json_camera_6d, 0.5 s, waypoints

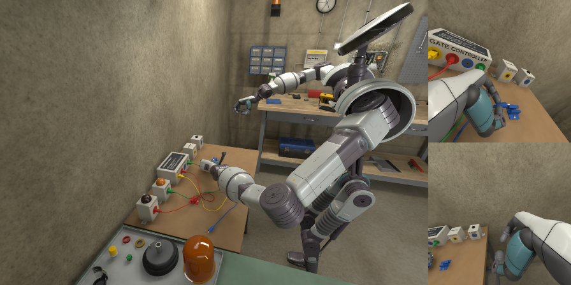R 186 -204 1575, -36 93 -9, -81 -27 52, 12, tips 24 36 133, 26 81 135, 9 54 93. L -15 134 1355, 27 4 96, 96 8 -27, 0, tips 24 -42 133, 27 -69 136, 9 -56 79. Base. Camera 803, -1 -87 -49
{"right": {"position": [0.186, -0.204, 1.575], "rotation": [-0.459, -0.259, -0.850, -0.810, -0.270, 0.520], "gripper": 0.012, "thumb": [0.024, 0.036, 0.133], "index": [0.026, 0.081, 0.135], "middle": [0.009, 0.054, 0.093]}, "left": {"position": [-0.015, 0.134, 1.355], "rotation": [0.089, -0.996, 0.015, 0.959, 0.082, -0.270], "gripper": 0.000, "thumb": [0.024, -0.042, 0.133], "index": [0.027, -0.069, 0.136], "middle": [0.009, -0.056, 0.079]}, "base": [0.000, 0.000, 0.000]}

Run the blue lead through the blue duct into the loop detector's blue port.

{"right": {"position": [0.186, -0.204, 1.575], "rotation": [-0.458, -0.261, -0.850, -0.811, -0.270, 0.520], "gripper": 0.012, "thumb": [0.025, 0.036, 0.133], "index": [0.026, 0.081, 0.135], "middle": [0.009, 0.054, 0.093]}, "left": {"position": [-0.002, 0.114, 1.398], "rotation": [0.121, -0.993, -0.004, 0.942, 0.116, -0.316], "gripper": 0.000, "thumb": [0.025, -0.049, 0.130], "index": [0.028, -0.063, 0.132], "middle": [0.009, -0.056, 0.079]}, "base": [0.000, 0.000, 0.000]}
